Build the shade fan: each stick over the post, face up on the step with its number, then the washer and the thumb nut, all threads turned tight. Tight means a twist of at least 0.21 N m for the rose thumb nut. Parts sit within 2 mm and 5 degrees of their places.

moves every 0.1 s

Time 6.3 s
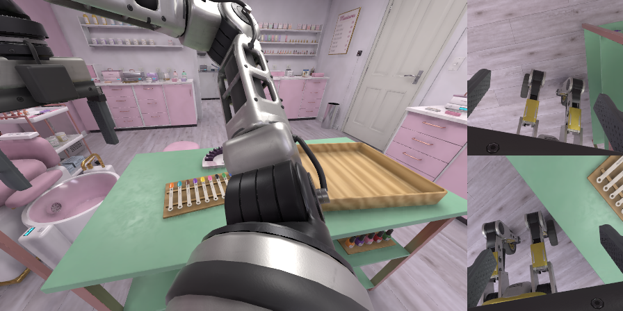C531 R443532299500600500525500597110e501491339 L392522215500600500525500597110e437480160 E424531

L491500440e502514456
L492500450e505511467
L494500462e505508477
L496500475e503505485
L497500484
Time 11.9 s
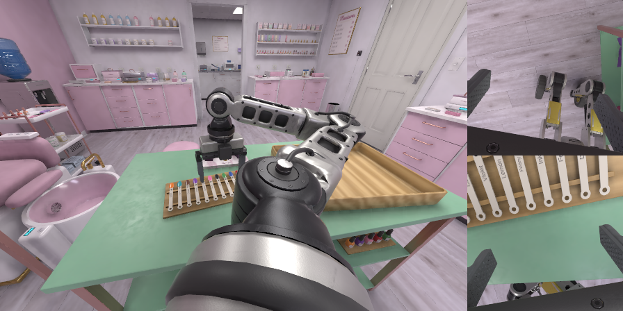C531 R492576343498600500595502531110e564538335 L388522189500600500525500597110e439486141 E424531

R504500499500503497500
R502500500500501499500
R500500500
hold
hold
R499505503500500500460
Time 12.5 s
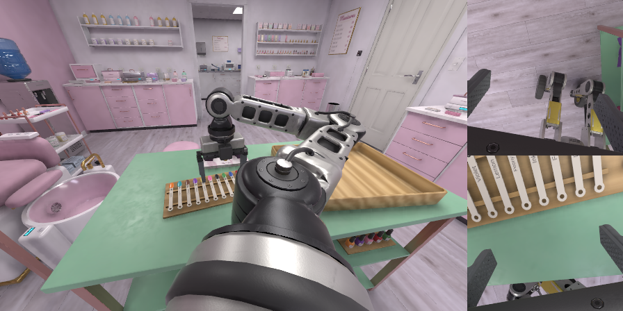C531 R494576343500600500596500529110e564538335 L388522189500600500525500597110e439486142 E424531

R498512507500500500460e501493500
R496521513500500500460e500488500
R494529517500499500460
R493531518500499500464
R494527517
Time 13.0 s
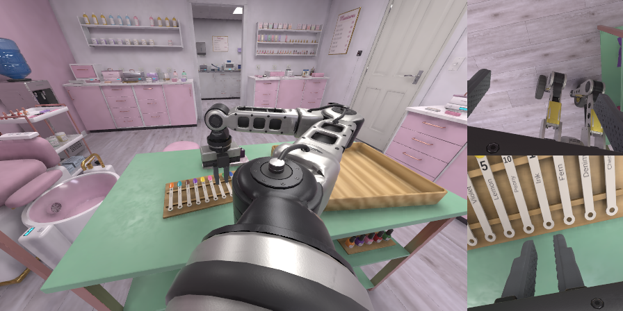C531 R491588350500600499595500530019e562534337 L388522189500600500525500597110e439486142 E424531

R496519512
R498511507
R499505503
hold
R500500500
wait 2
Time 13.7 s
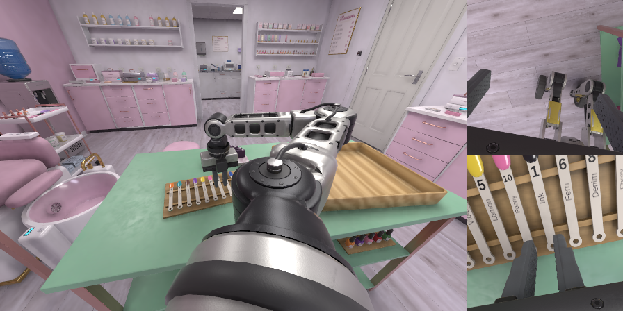C531 R490594354500600500595500530019e560534338 L388522189500600500525500597110e439486142 E424531

R500503503
R501507506
R501512508
R500515509
R500515507
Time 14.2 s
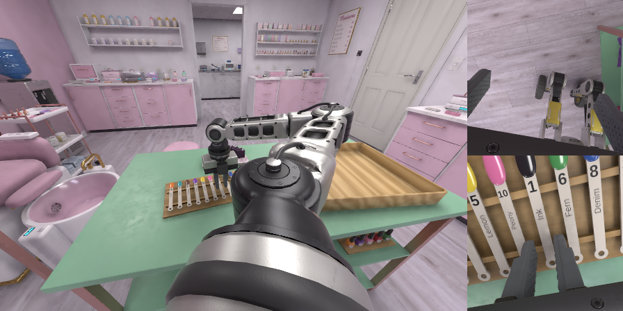C531 R490599357500600500595500530019e559533339 L388522189500600500525500597110e439486142 E424531

R500513503e498504502
R500510501
R500507500
R500504500
hold
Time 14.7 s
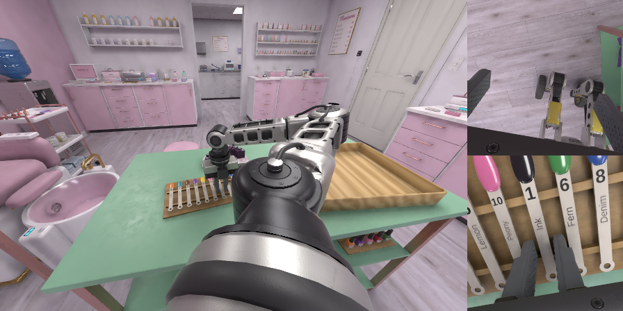C531 R490604358500600500595500530019e558535340 L388523189500600500525500597110e439487141 E424531

hold
R500500500500500500481
hold
hold
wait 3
R500494500
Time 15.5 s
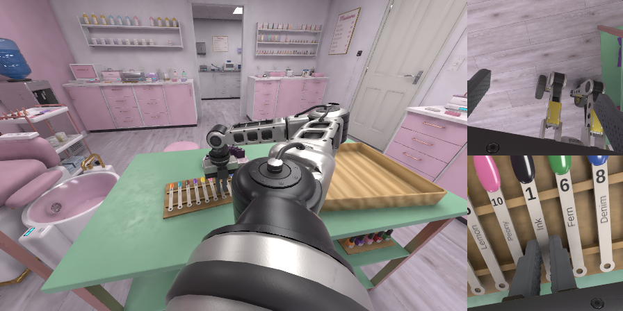C531 R490604358500600500595500530011e558535340 L388523189500600500525500597110e439486141 E424531

R500485501500499500500
R499474508500494500500
R497466518500488500500
R495463529500483500500
R494466537500479500500e485503511
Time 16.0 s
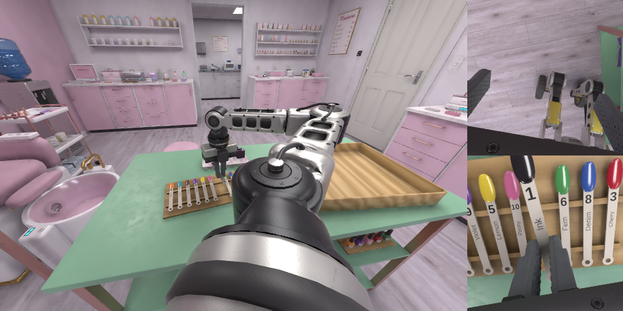C531 R489590365500600500589500545011e557534341 L388523189500600500525500597110e439486141 E424531

R494476539500473500500e482503512
R494487538500467500500e480503513
R494494539501464500500
R493498541501464500500
R493501540501466500500
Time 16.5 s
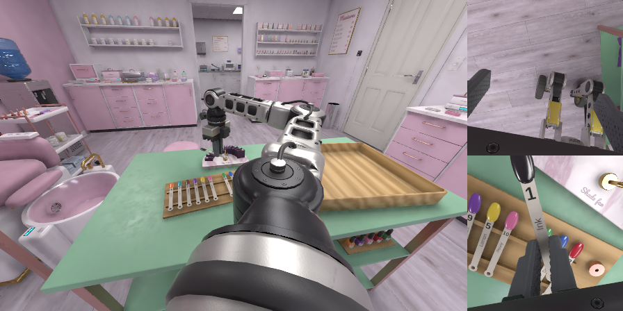C531 R485582387500600499548501588011e546535348 L388522189500600500525500597110e439486142 E424531

R494503539501468500500
R494505538502472500500
R494507536501476500500
R496509528501483500500
R498510518502489500500
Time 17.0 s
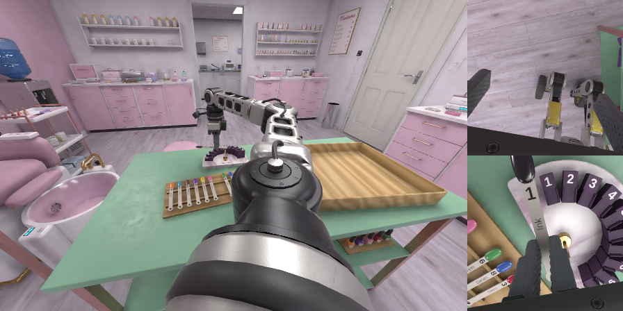C531 R482585406499600499502501600011e531535353 L388522189500600500525500597110e439486141 E424531

R499510509502494500500
R499509504
R500506501
hold
hold
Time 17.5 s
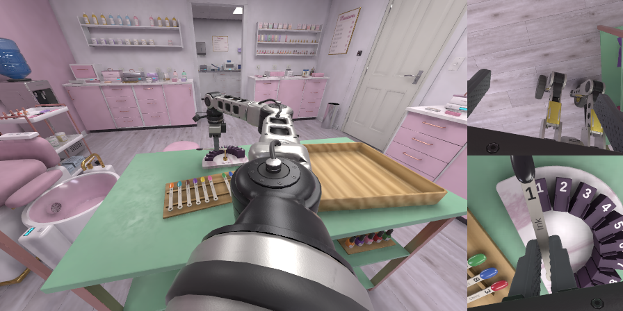C531 R482588408500600500496500600011e530536354 L388522189500600500525500597110e439486142 E424531

hold
hold
R500500502499501500500
R499500504499502499500
hold
hold
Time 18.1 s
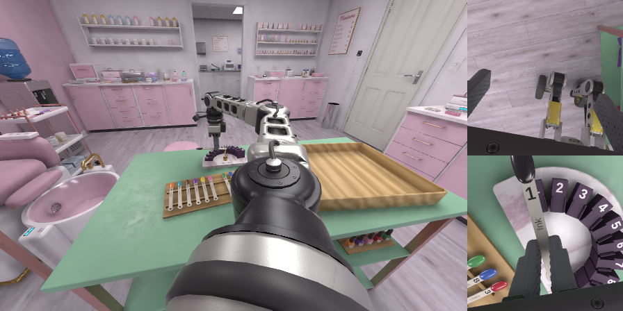C531 R482588409500600500498500600011e528536354 L388522189500600500525500597110e439486141 E424531

hold
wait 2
R500501501
R501502501
R500505500
R500507500
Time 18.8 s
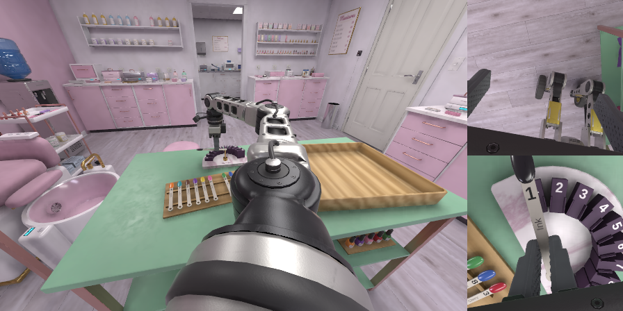C531 R482590409500600500498500600011e528536354 L388522189500600500525500597110e439486142 E424531

R500509500
R500512500
R500515500
R500516500
R500513500
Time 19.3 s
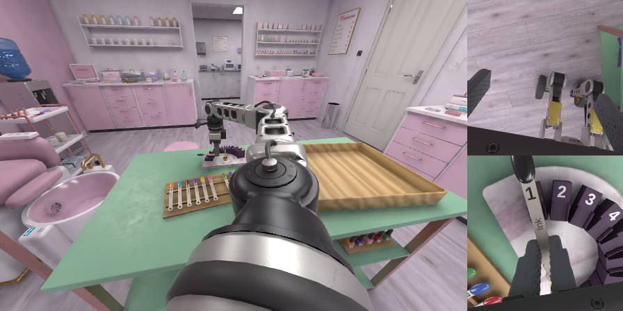C531 R482597409500600499498501600011e528536354 L388522189500600500525500597110e439486142 E424531

R500509500
R500506500
R500505500
R500503500
hold
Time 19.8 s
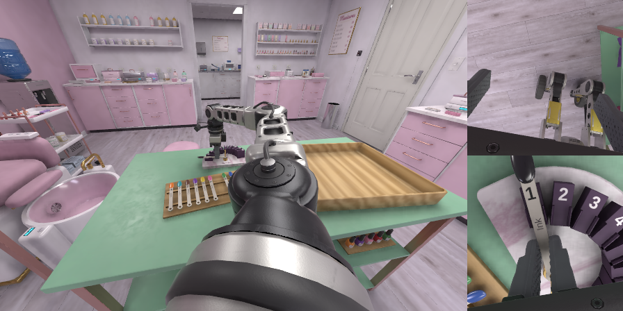C531 R482600409500600500498500600011e527537354 L388522189500600500525500597110e439486142 E424531

hold
R500500500500500500510
R500500500500500500508
hold
hold
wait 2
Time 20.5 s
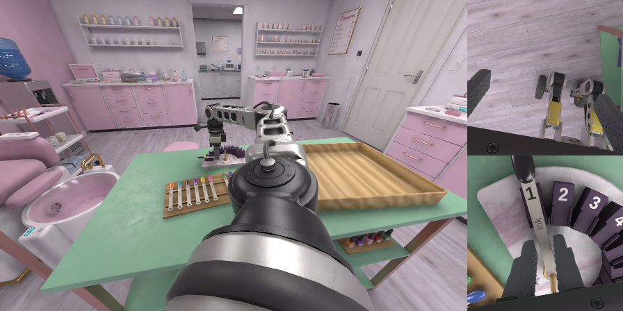C531 R482600409500600500498500600019e527537354 L388522189500600500525500597110e439486142 E424531

R500493500
R500485500
R500473500
R500466496500502500500
R494471480500510500500
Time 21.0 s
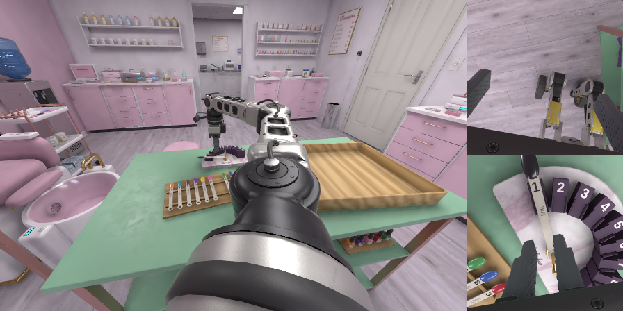C531 R482587408500600500502500600019e529536354 L388522189500600500525500597110e439486142 E424531

R488482463500518500500
R485490452500525500500
R484495447500529500500
R483499445499533500500e513502496
R482501444499535500500e508503499
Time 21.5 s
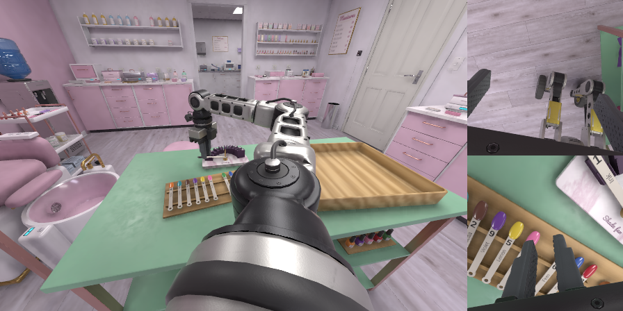C531 R473583381500600501551499586019e538534351 L388522189500600500525500597110e439486142 E424531

R482502444499536500500e502501499
R483505444499536500500e498500501
R483512446499532500500
R484517450499527500500
R487520458499521501500
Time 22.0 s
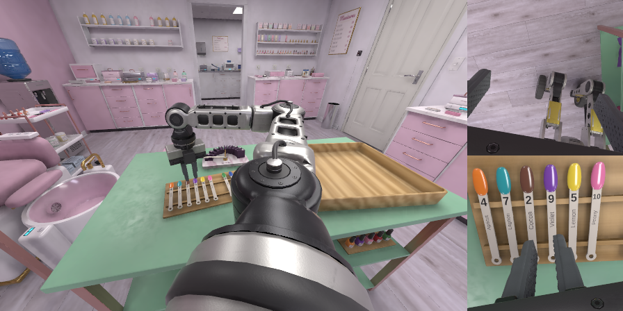C531 R464588353500600501590499543019e537535352 L388522189500600500525500597110e439486142 E424531

R490519467499516501500
R493513478499511500500
R496508487499506500500
R498504495
R499501498499501500500
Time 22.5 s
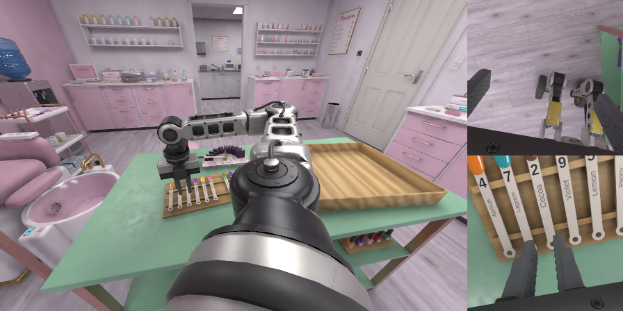C531 R461594344500600500595500530019e533535353 L388522189500600500525500597110e439486142 E424531

hold
R500500500500500500500
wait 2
R500504503
R500508506
R500513510
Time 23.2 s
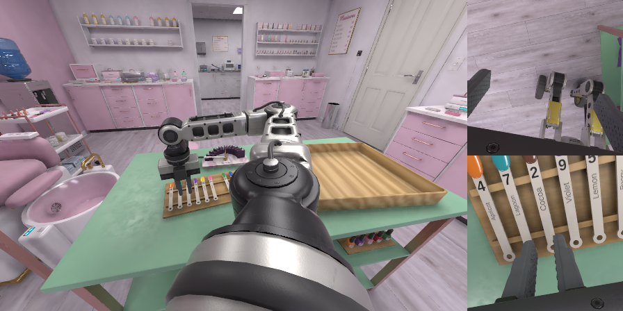C531 R461595345500600500596500529019e533535353 L388522189500600500525500597110e439486142 E424531

R501516511
R501515508
R500513504
R499511501
R500508501
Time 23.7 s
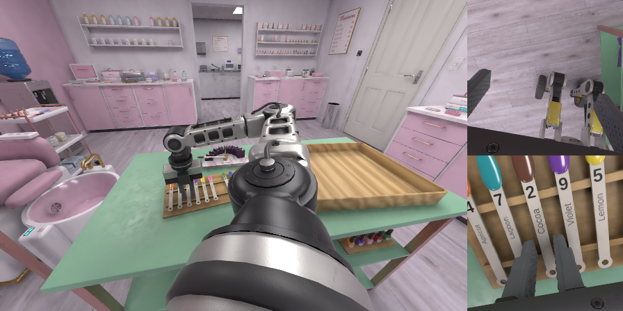C531 R461603349500600500596500530019e532536353 L388522189500600500525500597110e439486142 E424531

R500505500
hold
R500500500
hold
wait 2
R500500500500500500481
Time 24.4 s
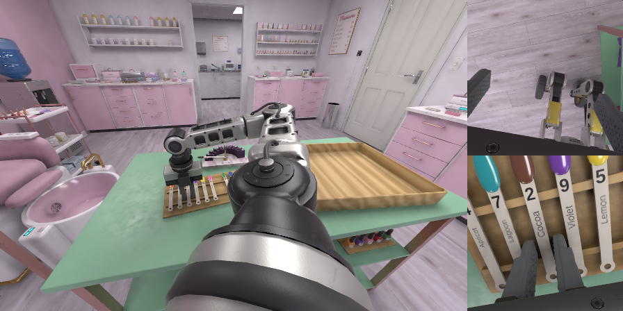C531 R461604349500600500596500529019e532536353 L388522189500600500525500597110e439486142 E424531

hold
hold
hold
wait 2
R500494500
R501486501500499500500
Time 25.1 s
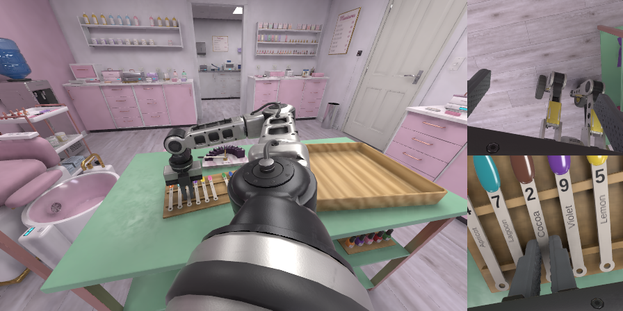C531 R461604349500600500596500529011e533536353 L388522189500600500525500597110e439486142 E424531

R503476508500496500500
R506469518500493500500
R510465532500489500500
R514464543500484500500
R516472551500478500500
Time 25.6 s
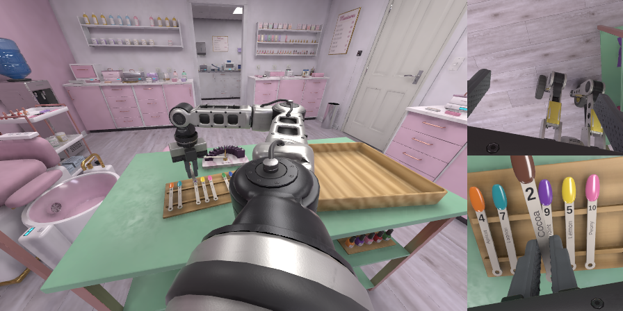C531 R466586362499600500589501546011e538534351 L388522189500600500525500597110e439486142 E424531

R518483557500472499500e502502500
R519493560501470499500e496503502
R520499561501470500500e493501503
R519503559501472500500e488501504
R518505555501475500500
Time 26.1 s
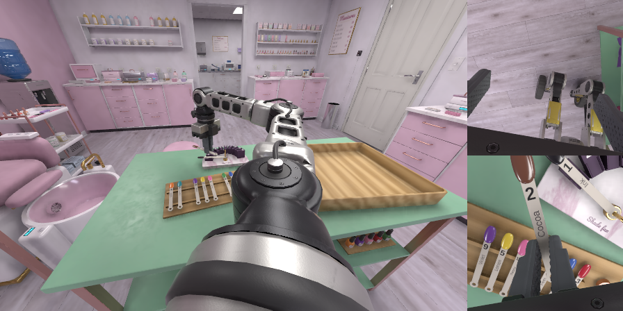C531 R476582394499600499554501584011e535535352 L388522189500600500525500597110e439486142 E424531

R515506546501480499500
R512507537502485499500
R507508526502489500500
R504509516501493500500
R502509508
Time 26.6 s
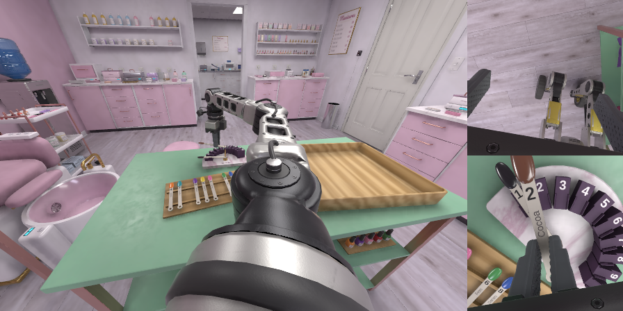C531 R482585411499600499531501595011e526536354 L388522189500600500525500597110e439486142 E424531

R500509503
hold
R500502500
hold
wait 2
R500501500
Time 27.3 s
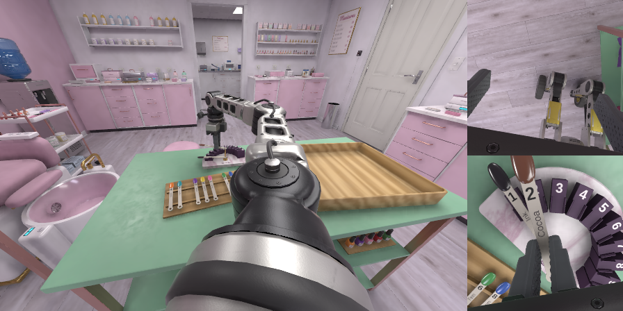C531 R482588412500600500530500596011e525536355 L388522189500600500525500597110e439486142 E424531

R500503500
R500505500
R500506500
R500508500
R500510500
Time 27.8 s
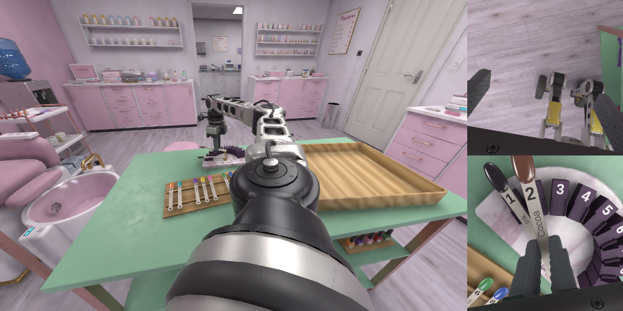C531 R482591412500600500530500596011e526536355 L388522189500600500525500597110e439486142 E424531

R500513500
R500516500
R500513500
R500509500
R500506500
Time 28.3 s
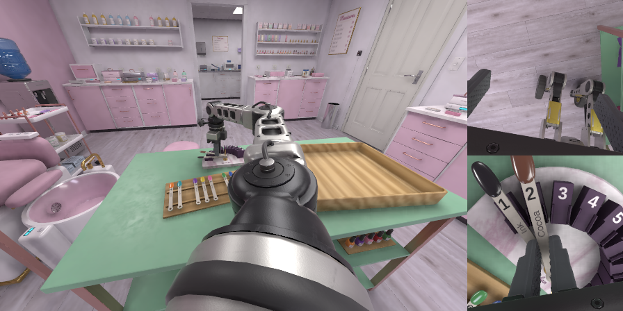C531 R482598412500600500530500596011e525537355 L388522189500600500525500597110e439486142 E424531

R500505500
hold
hold
hold
R500500500501500500510
R500500500501500500509
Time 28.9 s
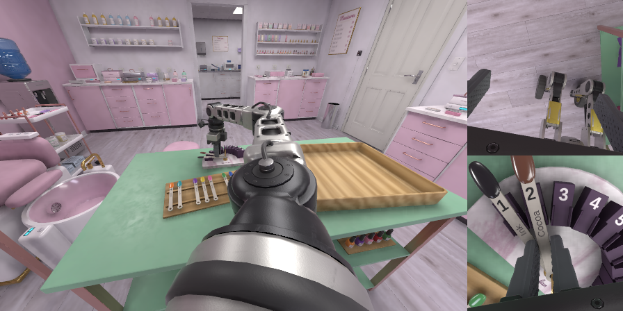C531 R482599412500600500530500596021e525537355 L388522189500600500525500597110e439486142 E424531

hold
hold
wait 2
R500494500
R500486500
R500474500
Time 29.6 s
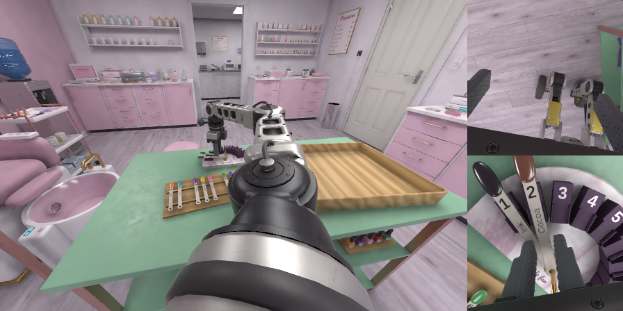C531 R482597412500600501530500596020e526537354 L388522189500600500525500597110e439486142 E424531

R502467497500501500500
R510472483500508501500
R519482468500516501500
R526490460501522502500e552498482 Le499500500
R527496457501525502500
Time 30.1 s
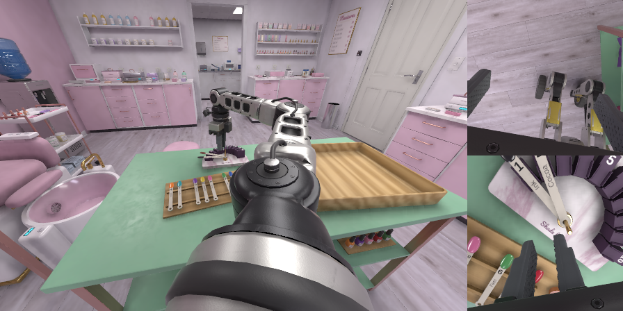C531 R489583401498600503549499587020e542534349 L388522189500600500525500597110e439486142 E424531

R527500454501528503500
R528502453501530503500
R528506455501530503500
R527512457501528502500e537501466
R525520460501524501500e532505467
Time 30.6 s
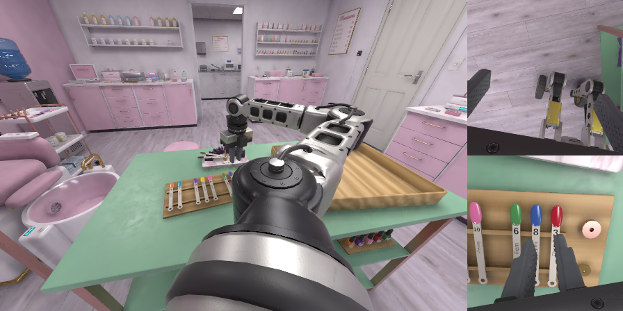C531 R504586377496600508587499550020e567534332 L388522189500600500525500597110e439487142 E424531

R522526465501518501500
R515528475500512501500
R509526484500508501500
R505523492
R502519498499501500500
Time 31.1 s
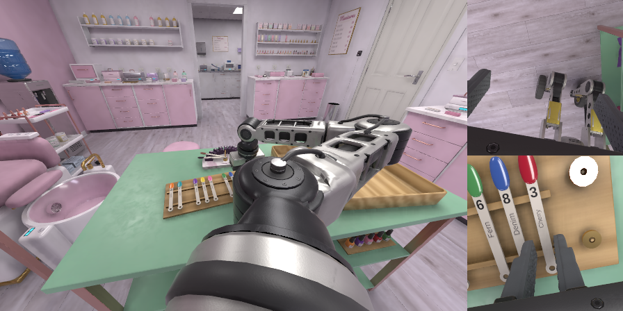C531 R512600365496599511595500530020e575536322 L388523189500600500525500597110e439487141 E424531

R500514500
R500510500
hold
R500501500
hold
hold
